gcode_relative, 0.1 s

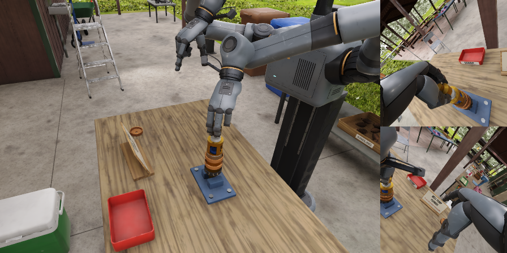R 524 -130 339, 0 0 -100, 100 0 0, 71, tips 17 -13 122, 29 105 124, 6 44 75, -13 40 67. L 584 100 233, 0 0 -100, -78 -62 0, 23, tips 17 -27 124, 25 -68 125, 6 -66 125, -14 -43 57. Base. Camera 947 520 625, -45 -68 -58, -84 54 1

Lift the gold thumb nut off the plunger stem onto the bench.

T1 G91 G1 X0.0 Y0.0 Z0.0 A0.0 B0.0 C0.0 S70.7
T2 G91 G1 X0.0 Y0.0 Z0.0 A0.0 B0.0 C0.0 S8.3
T2 M100 (thumb) -0.2 2.0 1.0
T2 M100 (index) 0.0 -1.0 0.1
T2 M100 (middle) 0.0 -1.3 0.3
